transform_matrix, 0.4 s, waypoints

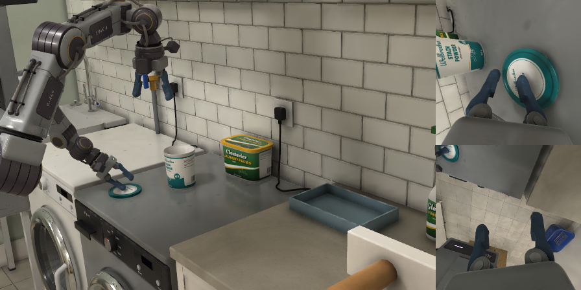R 414 -94 404, 3 10 -99, 59 -80 -7, 72. L 477 310 37, 61 -41 -68, -56 39 -73, 28. Base. Camera -148 -1273 678, 50 81 -30, 84 -55 -6
right matrix: 0.807 0.590 0.027 0.414 0.584 -0.805 0.104 -0.094 0.083 -0.068 -0.994 0.404; gripper: 0.072
left matrix: -0.567 -0.558 0.606 0.477 -0.824 0.386 -0.415 0.310 -0.002 -0.734 -0.679 0.037; gripper: 0.028
base: 0.000 0.000 0.000

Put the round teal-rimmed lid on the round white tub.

right matrix: 0.807 0.589 0.027 0.413 0.584 -0.805 0.103 -0.094 0.083 -0.068 -0.994 0.404
left matrix: -0.566 -0.565 0.600 0.401 -0.824 0.385 -0.415 0.306 0.003 -0.730 -0.684 0.035; gripper: 0.030
